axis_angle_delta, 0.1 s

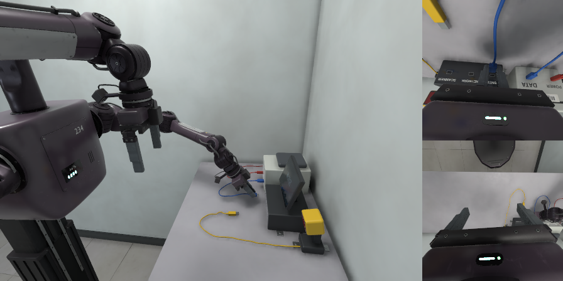R 372 -52 1266, 0 0 -100, 0 100 0, 110. L 658 273 894, 58 -5 -81, 9 100 1, 16. Base. Camera 572 -474 1479, -10 91 -40, 99 8 -7

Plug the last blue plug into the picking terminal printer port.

right position: 0.0 0.0 0.0
left position: 1.1 0.0 -0.2; rotation: -0.13 -0.99 0.00 2.3; gripper: 0.0
base: 0.0 0.0 0.0
